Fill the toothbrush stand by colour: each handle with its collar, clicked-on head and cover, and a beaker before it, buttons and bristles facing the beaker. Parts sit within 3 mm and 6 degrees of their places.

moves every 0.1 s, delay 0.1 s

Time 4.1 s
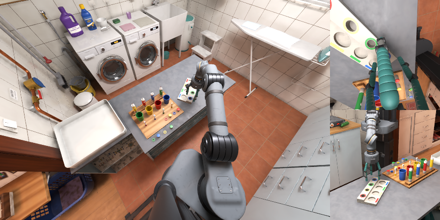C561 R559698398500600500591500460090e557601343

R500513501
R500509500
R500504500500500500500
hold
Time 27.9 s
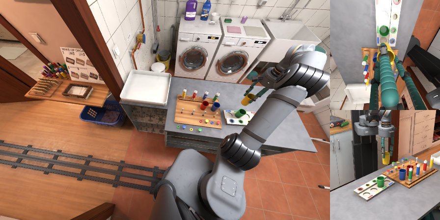C561 R646650357499600499565500424052e609569311

R555529492
R548540494
R538547497
R523550500
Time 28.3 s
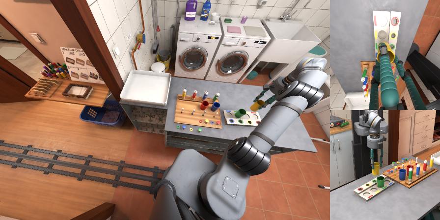C561 R664663354499600499565500424052e622584312

R510549502
R502541503
R500533503
R501523501
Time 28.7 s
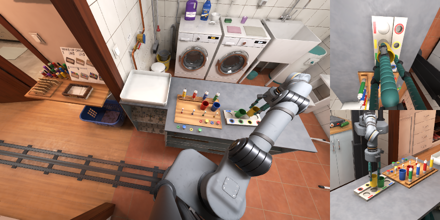C561 R668683353500600499565500424052e628598312

R500515501
R500507501
hold
hold
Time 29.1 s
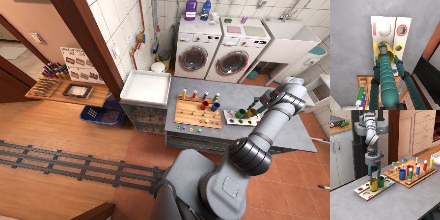C561 R668689354500600500565500424052e628601313

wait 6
R499502500
R499504501
R500506501
R500506500
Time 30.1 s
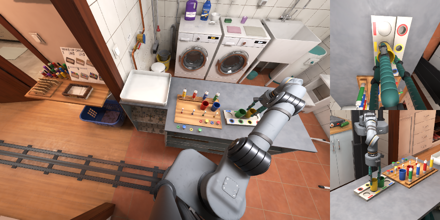C561 R668689354500600500565500424052e628602313

R500507500
R500507500
R500506500
R501504500
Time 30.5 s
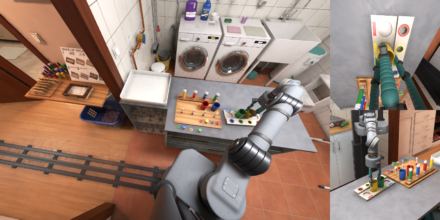C561 R668692354500600500565500424052e628604313

hold
hold
hold
R500500500500500500510
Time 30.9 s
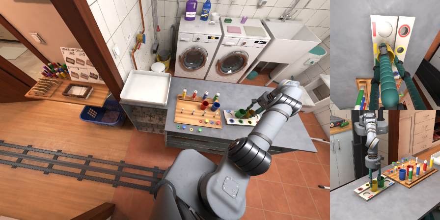C561 R668693354500600500565500424052e628604313

R500500500500500500509
hold
hold
hold
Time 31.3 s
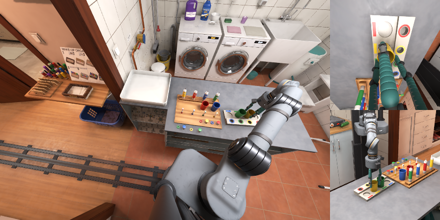C561 R668693354500600500565500424062e628604313

hold
R500489500
R499477500
R496470501
R489471502500499500500e490477504
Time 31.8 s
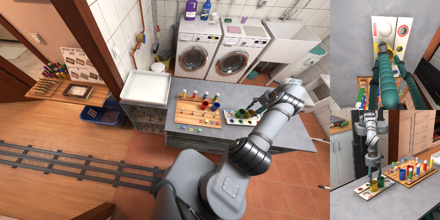C561 R668687354500600500565500424062e627598313

R472477508500495500500
R452484514499489500503
R439492517499483500500
R435498517499479500500
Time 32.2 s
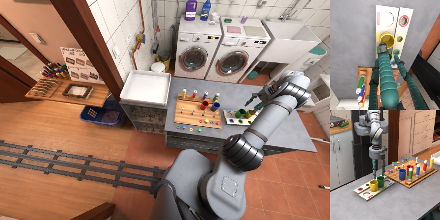C561 R657679357500600501571500430062e618587316

R434504517499477500500
R435507518499477500500
R439508517499479501500
R444508515499482501500
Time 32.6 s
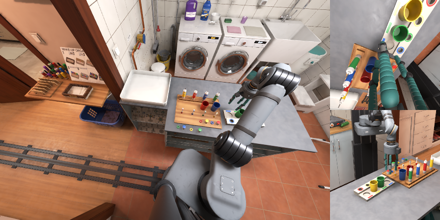C561 R626680366501600500592499460064e596575323

R454508513500488501500
R463506510500494501500
R475504507
R483503504
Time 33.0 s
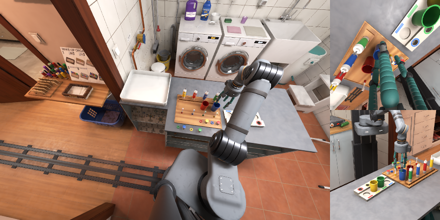C561 R609683370500600500597500475065e588574326

R492502502
R497500501
hold
hold
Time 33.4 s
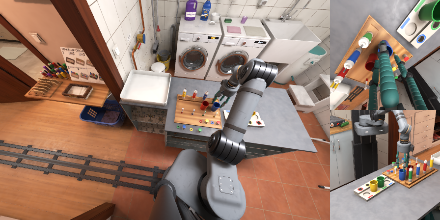C561 R604684371500600500597500475064e585574328

hold
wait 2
R500512499
R500523498
R500525498
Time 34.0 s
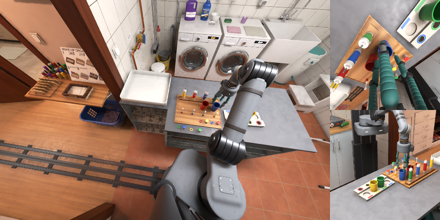C561 R604685371500600500597500475064e585575328

R500518500
R500509500
hold
R500500500
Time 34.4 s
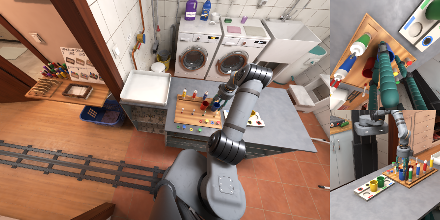C561 R604693371500600500597500475065e586580330

R500500500500500500485
hold
hold
hold
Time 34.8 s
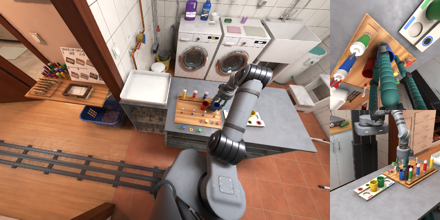C561 R604693371500600500597500475054e586580330

hold
hold
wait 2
R503490499
R508480496
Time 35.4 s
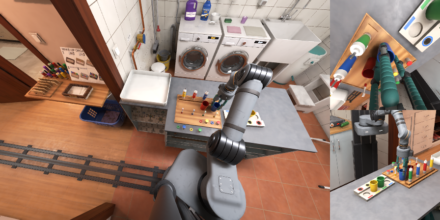C561 R604693371500600500597500475053e586580330

R522477488
R537482480500500500500
R546493476
R545502476
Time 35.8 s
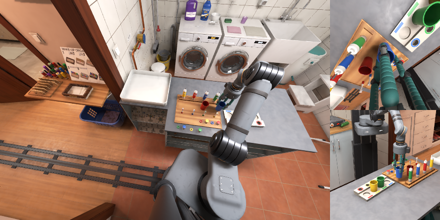C561 R613685366500600500597500475053e591574325

R538507481
R530509486
R520508490
R513506494
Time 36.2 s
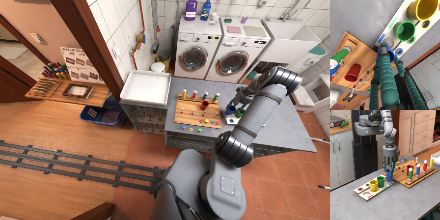C561 R630687358499600500597501475053e603576320

R507503497
hold
hold
hold
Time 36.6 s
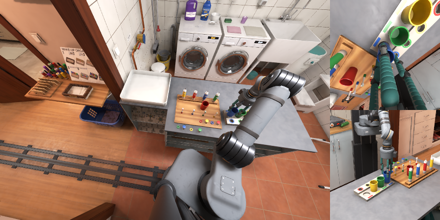C561 R634689356500600500597500475053e605578319

hold
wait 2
R500502500
R500504501
R500505501
